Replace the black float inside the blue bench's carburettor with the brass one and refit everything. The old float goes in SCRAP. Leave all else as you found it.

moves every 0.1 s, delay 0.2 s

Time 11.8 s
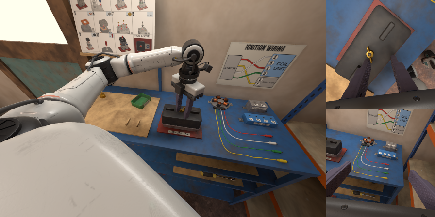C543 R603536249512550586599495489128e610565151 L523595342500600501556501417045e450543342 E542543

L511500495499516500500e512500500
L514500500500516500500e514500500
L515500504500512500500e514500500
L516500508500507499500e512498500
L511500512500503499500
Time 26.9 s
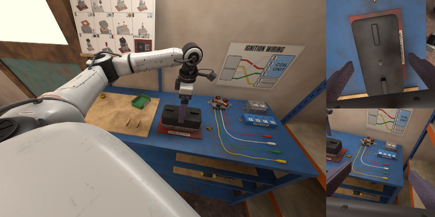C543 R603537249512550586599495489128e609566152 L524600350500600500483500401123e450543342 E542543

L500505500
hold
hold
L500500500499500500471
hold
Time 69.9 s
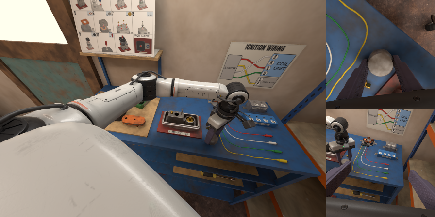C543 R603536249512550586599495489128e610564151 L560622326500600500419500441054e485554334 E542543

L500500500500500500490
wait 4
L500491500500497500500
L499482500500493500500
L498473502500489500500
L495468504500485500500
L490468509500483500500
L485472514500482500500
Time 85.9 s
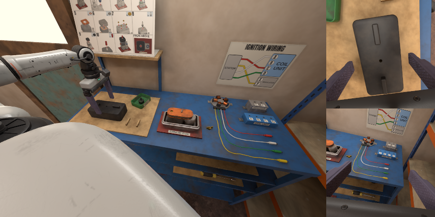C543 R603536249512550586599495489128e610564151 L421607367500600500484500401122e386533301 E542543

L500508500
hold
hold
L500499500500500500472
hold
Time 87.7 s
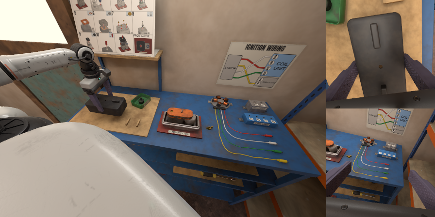C543 R603536249512550586599495489128e610564151 L424601367497600508484508402097e385532298 E542543

L549485494510501498500
L551490493505501496500
L552492492501501495500
L552492491499501495500
L552492490499501495500
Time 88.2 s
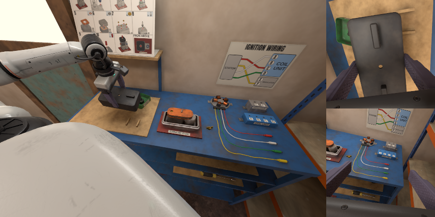C543 R603536249512550586599495489128e610564151 L448590365498595530483530406097e387533303 E542543

L552492490500501495500
L551492490500501495500
L551492490499501495500
Re500499500 L552492490498501496500e539505530
L551493490495501498500e545501530
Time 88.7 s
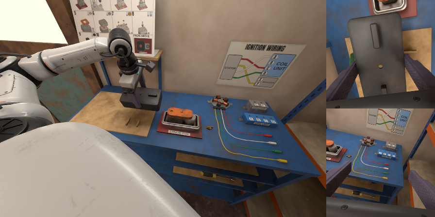C543 R603536249512550586599495489128e610564151 L477586360507595530485530406097e401538321 E542543

L550493489492501499500e551500527
L550493487488500502500
L548494486486500505500
Re500500501 L546498487487501506500e559490514
L541502489490501506500e550483507
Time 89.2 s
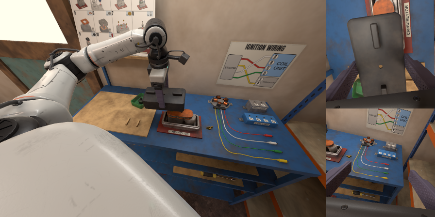C543 R603536249512550586599495489128e610564151 L505582355509598517485518403097e428539338 E542543

L529507493495500504500e534490503
L517512496498500501500e517500501
Re501499498 L506510498e504502500
L501503500
hold
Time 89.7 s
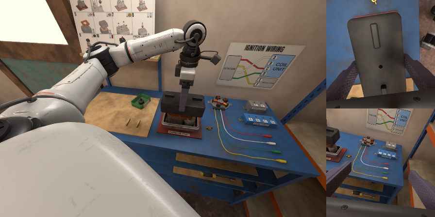C543 R603537249512550586599495489128e609566151 L524585350499600500483500401097e452536342 E542543

hold
L500509500
L500519500
L499525500
L500526500
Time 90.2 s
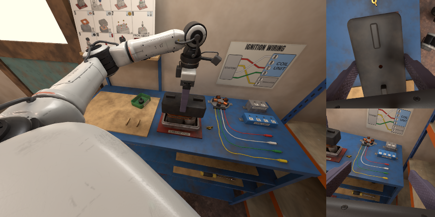C543 R603536249512550586599495489128e610564151 L524586350500600500483500401097e451536342 E542543

L500523499
L500519500
L500515500
L500512500
L500510500
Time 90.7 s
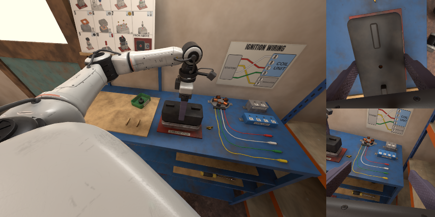C543 R603536249512550586599495489128e610564151 L524599350500600500483500401097e450541342 E542543

L500508500
L499504500
hold
L500501500
hold
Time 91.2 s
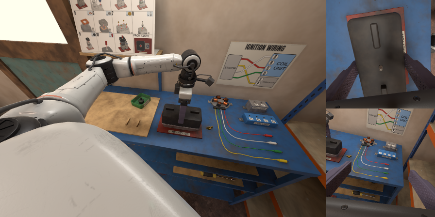C543 R603536249512550586599495489128e610564151 L524604350500600500483500401097e450543342 E542543

L500502500500499500516
hold
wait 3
L500500500500500500500
L500497500
L500488500
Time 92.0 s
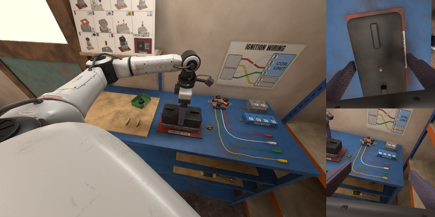C543 R603536249512550586599495489128e610564151 L524605350500600500484500401113e450543342 E542543

L501478500
L505473499501498499500
L511474499502496498500
L524479497505495495500
L536486496508494491500
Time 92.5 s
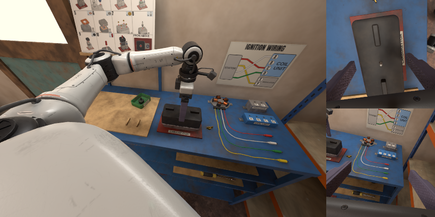C543 R603536249512550586599495489128e610564151 L525597350501600501485501401113e451540342 E542543

L543493495509493488500
L547498494508492488500
L549504492504492491500
L548511491499492495500
L539520491495493501500
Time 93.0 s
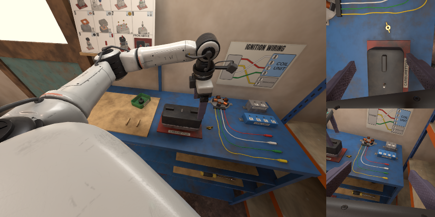C543 R603536249512550586599495489128e610564151 L545590348516598515499516401113e460539342 E542543

L527528492492493507460
L514535494490493510460
L505539496491493511460
L500536498494494508460
L499529499496495504460
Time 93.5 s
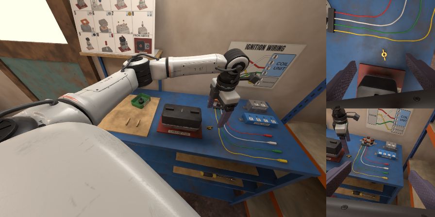C543 R603536249512550586599495489128e610564151 L563602344508599507513506401098e482543337 E542543

L499516500
hold
L500500500501500500500
hold
hold
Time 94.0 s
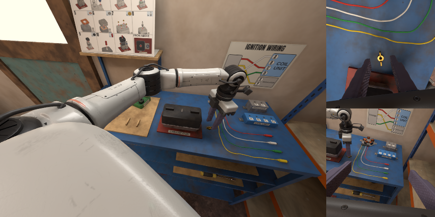C543 R603536249512550586599495489128e610564151 L563615343500600500520500402037e488548334 E542543

hold
L499507500500503500500
L499514500500505500500
L500519500
L500518500
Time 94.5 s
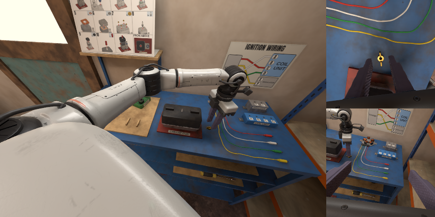C543 R603536249512550586599495489128e610564151 L563616343500600500518500402037e488549334 E542543

L500511500
L500504500
hold
L500500500500500500463
hold
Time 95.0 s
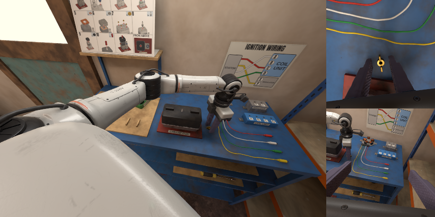C543 R603536249512550586599495489128e610564151 L563623343500600500516500401037e488552333 E542543

hold
hold
hold
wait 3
L500489500500500499500
L501476500501500498500
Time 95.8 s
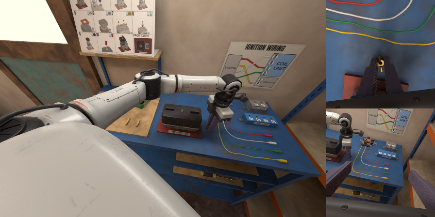C543 R603536249512550586599495489128e610564151 L563623343500600500516500401015e488552333 E542543

L502465501504500494500
L502458503507499490500
L501456503508499487500
L498457504509499487500
L487462505508499490500
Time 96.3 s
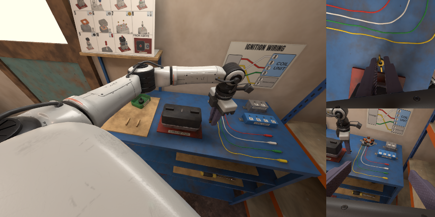C543 R603536249512550586599495489128e610564151 L563609344509599507516505401015e482546337 E542543

L475467507506499494500
L463475508501499501500e467487508
L454483508496499507500e472487504
L452490507492499512500
L452495506489499514500
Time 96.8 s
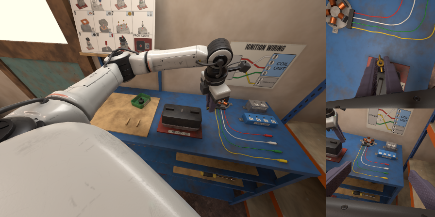C543 R603536249512550586599495489128e610564151 L553589347523595519520515403015e464539342 E542543

L455501505489499513500
L460507504491499510500
L472514503495499506500
L485517502497500503500
L494512501499500502500
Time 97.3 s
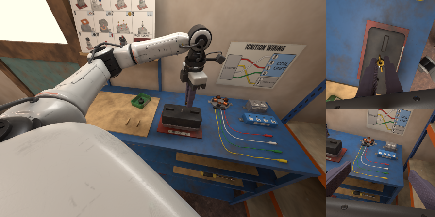C543 R603536249512550586599495489128e610564151 L528587349503600503520502402015e453537342 E542543

hold
hold
hold
L500501500
L501504500
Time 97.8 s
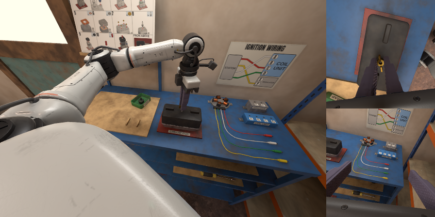C543 R603536249512550586599495489128e610564151 L524592350500600500520500402015e451539342 E542543

L500507500
L500508500
L500508500
L500507500
L500504500
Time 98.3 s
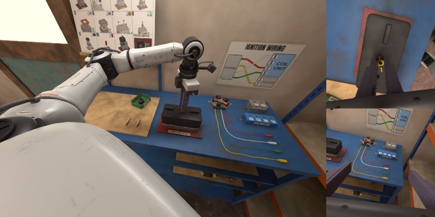C543 R603536249512550586599495489128e610564151 L524595350500600500520500402015e450540342 E542543

hold
hold
L500502500500517500500
L500502500500533500500
L500502500500538500500
L500502500500539500500
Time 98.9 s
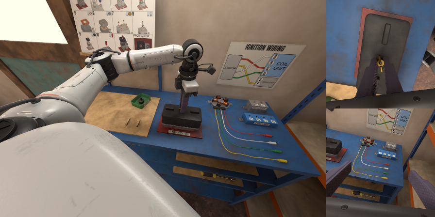C543 R603536249512550586599495489128e610564151 L524596350500600500510500400015e450540342 E542543

L500502500500540500500
L500502500500537500529
L500502500500523500500
hold
hold
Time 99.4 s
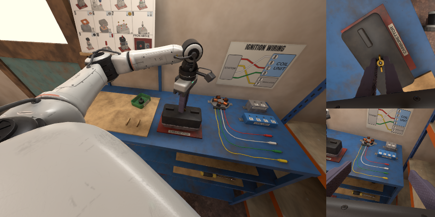C543 R603536249512550586599495489128e610564151 L524596350500600500442500418015e450541342 E542543

hold
hold
L500498500
L500494500
L500490499
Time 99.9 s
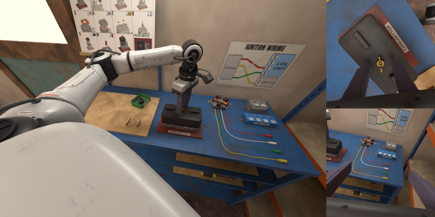C543 R603536249512550586599495489128e610564151 L524597350500600500437500423044e450541342 E542543

L498493494
L497498489
L501500486500499500500
L506500484500497500500
L504500484499497500500e504496501
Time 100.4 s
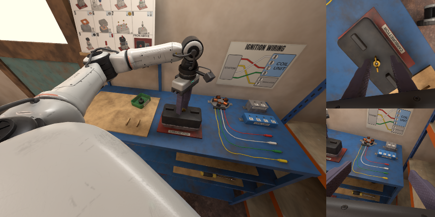C543 R603536249512550586599495489128e610564151 L523594346500600501437501422044e449540342 E542543

L498500487499497500500
L492500489499496500500
L488500492500496501500
L484500499500496501500
L483500505499496500500
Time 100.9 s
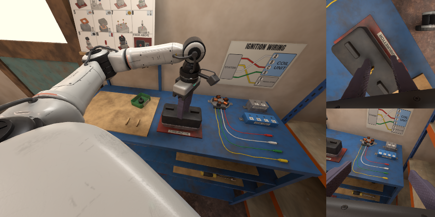C543 R603535249512550586599495489128e610563150 L523593340500600500442501418044e449538342 E542543

L484501510499496500500
L486501513500496501500
L493500515500496500500
L500500514500496500500
L506500512501496500500
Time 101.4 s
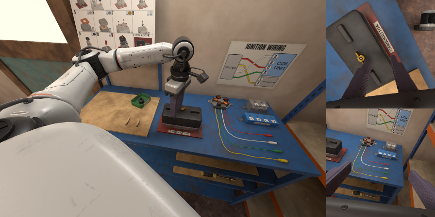C543 R603535249512550586599495489128e610563151 L515594343500600500448500415044e442539341 E542543

L511500510501496500500
L516500505501496500500
L519500499501497500500
L519500493501497500500
L519500488500497499500
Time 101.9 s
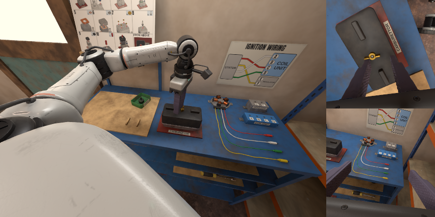C543 R603535249512550586599495489128e610563150 L520594348499600500454500411044e446539342 E542543

L514500485500497499500
L507500485500496500500
L500500487500496500500
L494500488499497500500
L488500491499497500500
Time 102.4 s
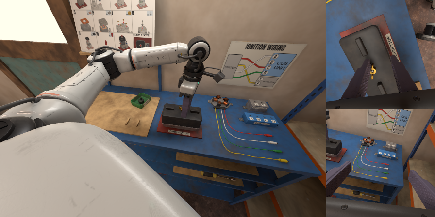C543 R603535249512550586599495489128e610563150 L527594342500600501461500408045e453539342 E542543

L483501496500496500500
L482501502500496500500
L482500507499496500500
L485500511499496500500
L491500513500496501500
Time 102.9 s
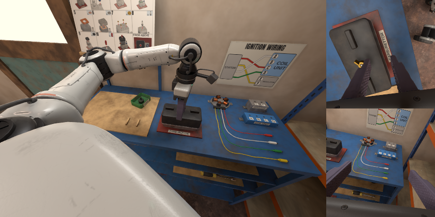C543 R603535249512550586599495489128e610563151 L520594339500600500467500406044e447539342 E542543

L498500514501496501500
L504500513501496500500
L510500511501496500500
L515500507500496500500
L519500502500496500500
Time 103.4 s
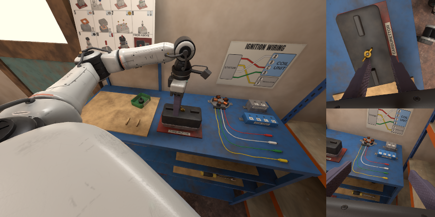C543 R603535249512550586599495489128e610563151 L518594346500600500474500404044e443539341 E542543

L520500498501497500500
L515499497501498499500
hold
hold
hold
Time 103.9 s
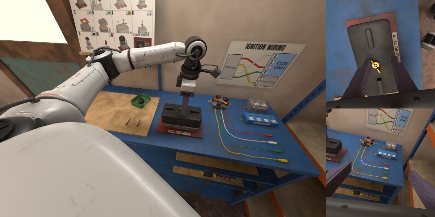C543 R603535249512550586599495489128e610563151 L525594346500600500480500402044e451539342 E542543

L506501495500499500500
L511501490500497500500
L508500487500497500500
L502500486500497500500
L496500486499497500500
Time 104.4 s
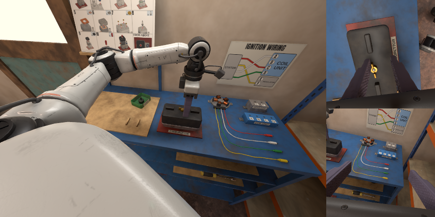C543 R603535249512550586599495489128e610563150 L528594344500600500482500402045e454539342 E542543

L490500489499496500500
L484500495500496500500
L481500499500496500500
L481500503499496501500
L484500508500496501500e485496499
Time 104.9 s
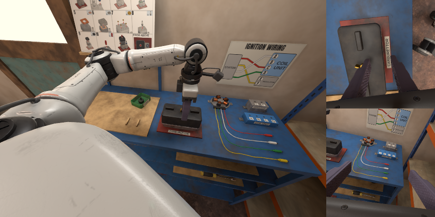C543 R603535249512550586599495489128e610563150 L524594339501600501489501401044e450540342 E542543

L490500511500496500500
L496500513500496500500
L502500513500496501500
L508500513500496501500
L515500510501496500500
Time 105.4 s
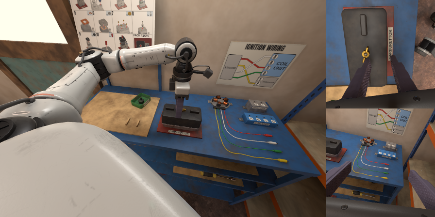C543 R603536249512550586599495489128e610564151 L518594343500600500496500400044e444539342 E542543

L519500506501496500500
L521500500501497499500
L521500495500497499500
L516500491500497500500
L510500489500496500500
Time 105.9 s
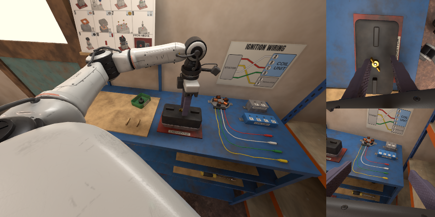C543 R603536249512550586599495489128e610564151 L527594346500600500503500400044e452539342 E542543

L503500488500496499500
L497500486500497499500
L490501487500497500500
L485501491499496500500
L482500496499496500500
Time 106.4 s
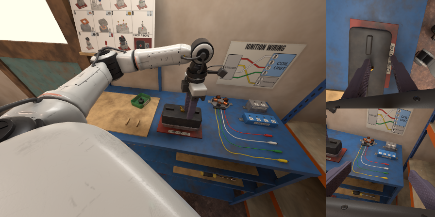C543 R603536249512550586599495489128e610564151 L529594340500600501510501401044e455539342 E542543

L481500499499496501500
L484500505500496501500
L489500509500496500500
L494500512500496500500
L499500514500496501500
